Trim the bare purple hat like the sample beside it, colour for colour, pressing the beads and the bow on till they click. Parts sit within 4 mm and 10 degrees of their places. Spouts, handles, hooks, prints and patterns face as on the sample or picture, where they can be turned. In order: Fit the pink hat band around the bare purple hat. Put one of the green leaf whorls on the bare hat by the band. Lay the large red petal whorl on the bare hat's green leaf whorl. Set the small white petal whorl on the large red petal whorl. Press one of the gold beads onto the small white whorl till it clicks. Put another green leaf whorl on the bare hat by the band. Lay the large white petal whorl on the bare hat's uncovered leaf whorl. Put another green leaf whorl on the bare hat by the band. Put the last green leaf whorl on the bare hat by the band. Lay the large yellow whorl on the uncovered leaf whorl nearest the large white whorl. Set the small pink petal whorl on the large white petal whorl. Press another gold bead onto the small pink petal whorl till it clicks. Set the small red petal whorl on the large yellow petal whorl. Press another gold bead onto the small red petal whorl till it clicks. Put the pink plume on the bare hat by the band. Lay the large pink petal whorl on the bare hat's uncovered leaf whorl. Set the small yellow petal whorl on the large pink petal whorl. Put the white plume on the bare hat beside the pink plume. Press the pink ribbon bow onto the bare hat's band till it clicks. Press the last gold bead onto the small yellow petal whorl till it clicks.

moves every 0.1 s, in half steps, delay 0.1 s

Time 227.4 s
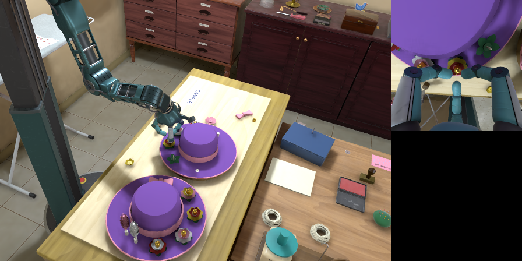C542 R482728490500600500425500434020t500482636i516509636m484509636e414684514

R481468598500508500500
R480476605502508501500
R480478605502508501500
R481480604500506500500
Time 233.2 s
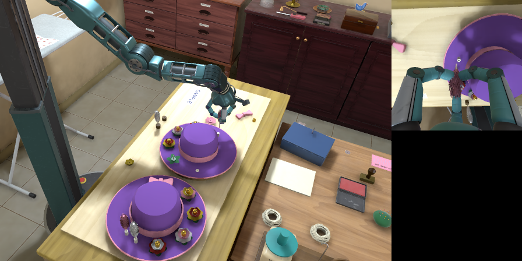C542 R533720507500600500418500443011t500486635i511506636m487507636e455658513

R500500500t500505497i493496495m508493494
Rm508493494
Rm508493494
Rm508493494
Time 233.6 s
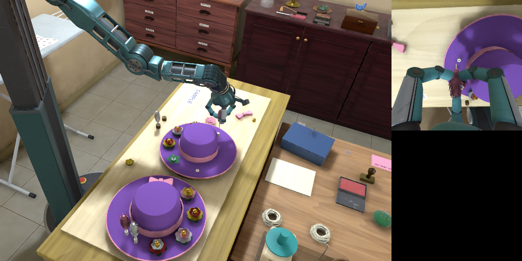C542 R533719507500600500418500443011t500486636i511506636m487507636e454658513

Rm508493494
R500502500m508493494
R499516494m508493494
R498528489499500502500m508493494
R498530489m507493494
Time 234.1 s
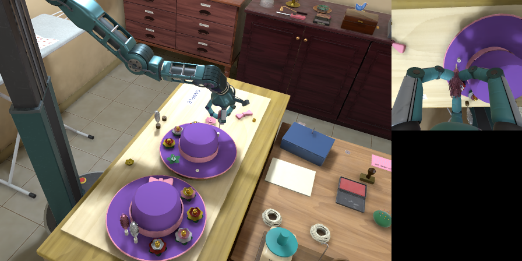C542 R533721507500600500418500443011t500486636i511506636m487507636e455658513

R501526496m507493494
R500530500m508493494
R499530502m508493494
R497522500m508493494
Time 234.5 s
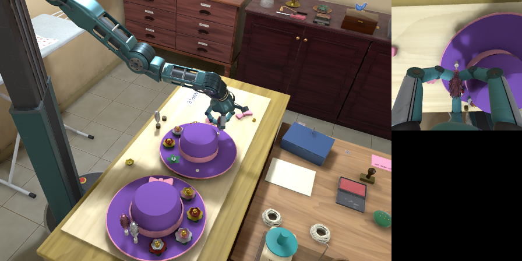C542 R533727505499600500418499443011t500486636i511506636m487507636e456656512

R500510500t500507496i492495494m509492493
Ri491494493m510491492
R500504500t500508495i490493492m511490491
Ri490493492m511490491
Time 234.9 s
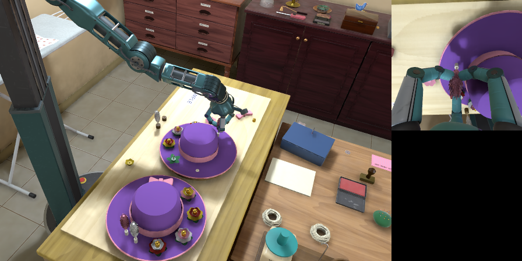C542 R533729505499600500418499443011t500486635i511506636m487507636e457655512

R500508500i490493492m511490491
R500512500i490493492m511490491
R499514502i490493492m511490491
Ri490493492m511490492
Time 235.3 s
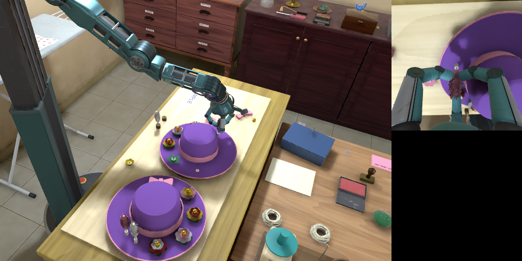C542 R533729505500600499418500443011t500486635i511506635m487507635e457654512

Ri490493492m511490492
Rm511490492
Rm511490492
Ri490493493m511490492
Rt500506497i492495495m508492494
Rt500502499i497498498m503497498
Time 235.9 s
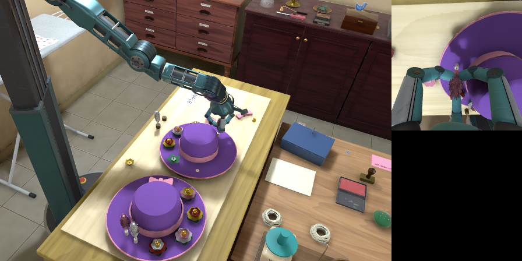C542 R533730505500600500418500443011t500486635i511506635m487507635e457654512

Rt500499500i501500500m500500501
Rt500499500m499500500
Rt500498500i502501500m498501500
R497510500t500497500i502501500m498501500
Rt500496500i503502500m497502500
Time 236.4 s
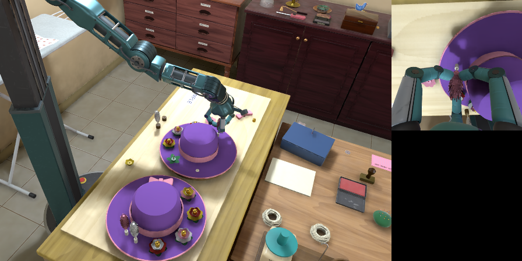C542 R533730505500600500418499443014t500484635i512507635m486508635e457655512

hold
Rt500498501i504502501m498501501
hold
R500496500
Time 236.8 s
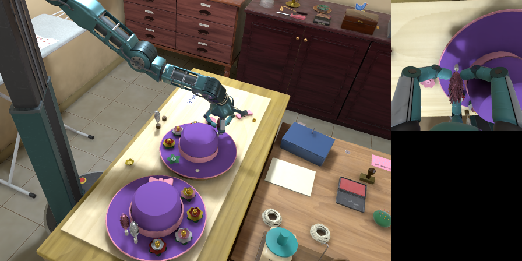C542 R533731505499600500418499443021t500480635i515509635m483510635e457655512

R502480501t500500501i502501501
R500460500
R499434502499498502500
R494418508499496502500
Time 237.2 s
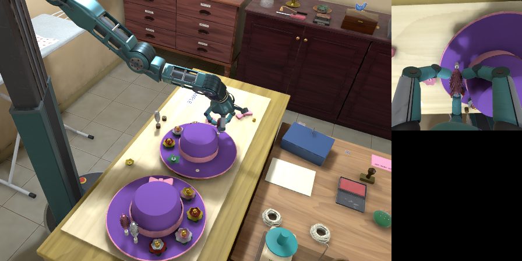C542 R533727506500600500418499443023t500480636i517510636m483510636e456657512

R481432535500484500500
R467460563502472501500
R461482578502466501500
R460492580500466500500
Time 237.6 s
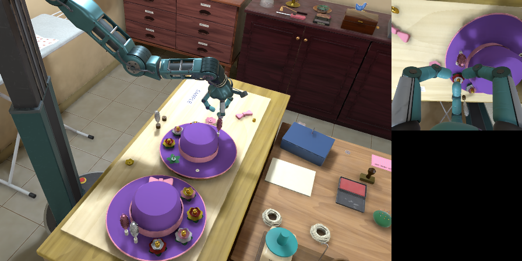C542 R529713512500600499424499434024t500480636i518510636m483510636e452662516

R459496577500466500500
R460496575502464501500
R463496572502464501500
R463496572502464501500
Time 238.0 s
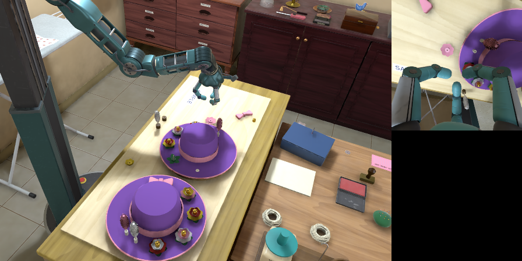C542 R521712529500600499444499417024t500480637i518510636m483510636e447668523

R461496571502466501500
R461496571502466501500
R464496568502466501500
R466496565500466500500
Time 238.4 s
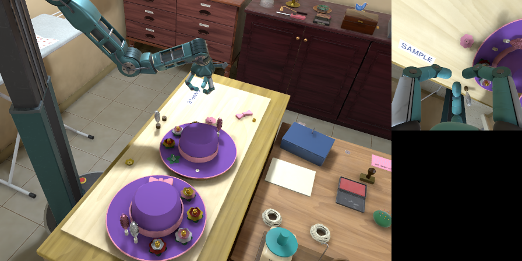C542 R513711545500600500467500405024t500480637i518510636m483510636e443671529

R474496551500474500500
R482498534502482501500
R491500518
hold
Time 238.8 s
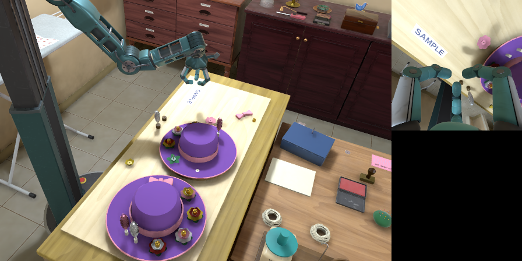C542 R507710556500600500487500401024t500480637i518510636m483510636e442672533

R501500498500500500500
hold
hold
B500500504
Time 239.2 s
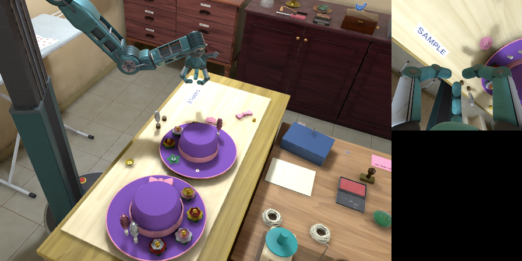C542 R507710557500600500488500401024t500480637i518510636m483510636e442672534

B500500513
B500500524
R499500502 B500500534
R499500504 B500500543
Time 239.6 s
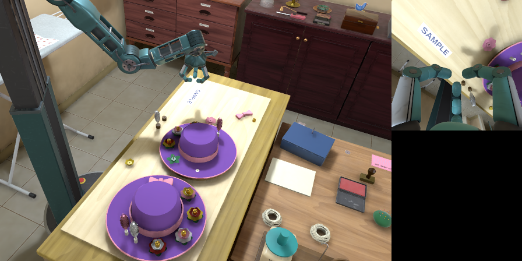C542 R505710563500600500493500400024t500480637i518510636m483510636e441672538

B500500551
B500500558
R499500502 B500500564
B500500570
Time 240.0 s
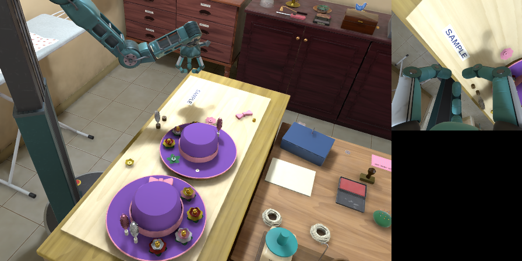C542 R499710581500600500506500400024t500480637i518510636m483510636e439672546

B500500575
B500500579
B500500581
B500500581
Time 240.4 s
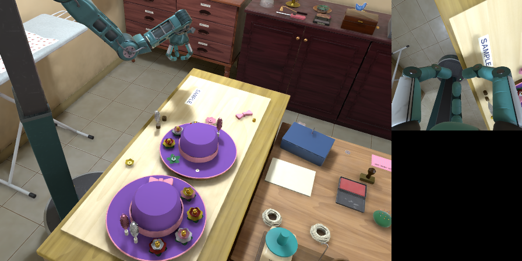C542 R484710608500600500528500404024t500480637i518510636m483510636e433672561

B500500582
B500500581
B500500579
B500500574
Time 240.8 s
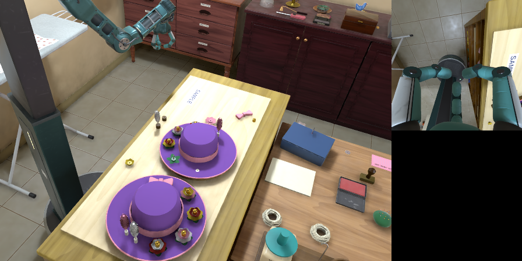C542 R461710633500600500550500414024t500480637i518510636m483510636e423672575

B500500570
B500500564
B500500558
B500500550
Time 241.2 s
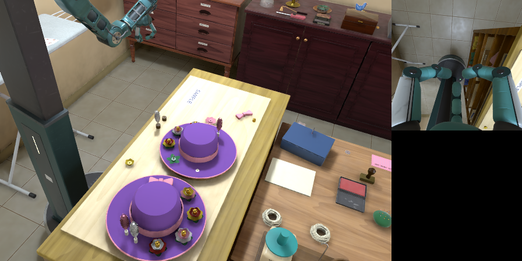C542 R436710649500600500568500426024t500480637i518510636m483510636e412672585

B500500542
R501500498 B500500533
B500500524
B500500514
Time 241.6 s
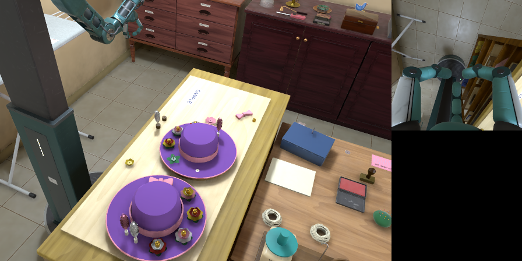C542 R420710657500600500577500436024t500480637i518510636m483510636e404672589

R504498498
hold
hold
hold
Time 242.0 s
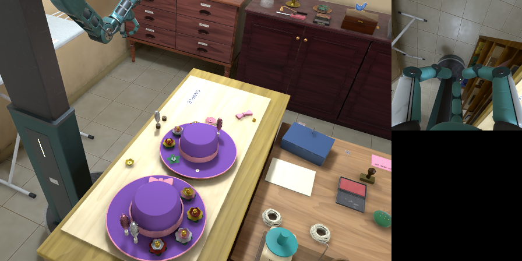C542 R417710658500600500578500438024t500480637i518510636m483510636e402672590

hold
hold
B504500501
B515500501
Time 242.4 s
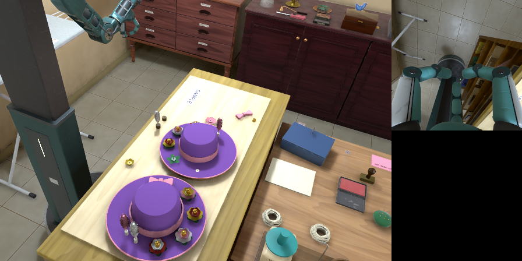C542 R417710658500600500578500438024t500480637i518510636m483510636e402672590

B529500502
B541500504
B551500505
B558500505
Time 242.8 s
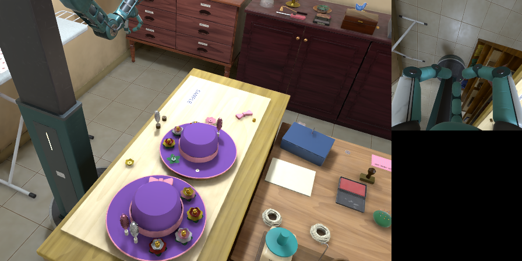C542 R421709669500600501579500438024t500480637i518510636m483510636e406672600

B562500506
B563501506
B560501506
B554500503
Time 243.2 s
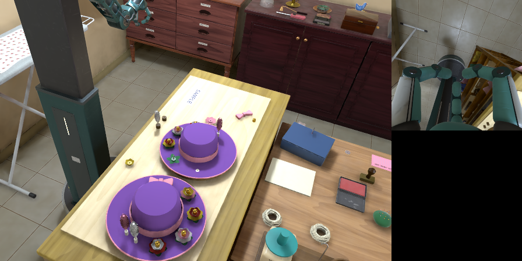C542 R430710696500600500580500440024t500480637i518510636m483510636e416672625

B546500502
B535500503
B522500502
B509500500
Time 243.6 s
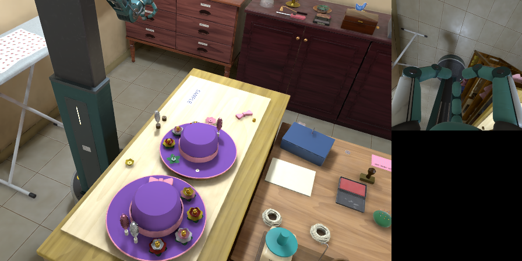C542 R436711714500600500580500440024t500480637i518510636m483510636e423672646

B501500497
B499500491
B500500483
B500500476
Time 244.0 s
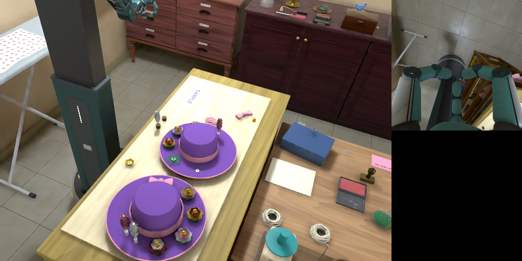C542 R438709712500600500579500439024t500480637i518510636m483510636e424672646

B500500470
R503502502 B500500464
B500500458
B500500452
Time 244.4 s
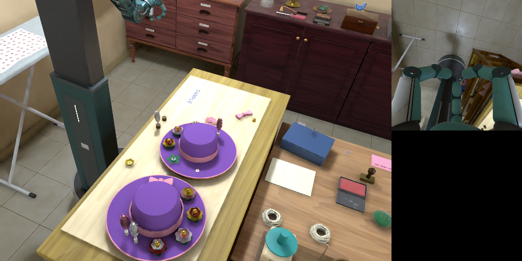C542 R451710709500600500573500432024t500480637i518510636m483510636e430672643

R501498496 B500500447
B500500442
B500500437
B500500432
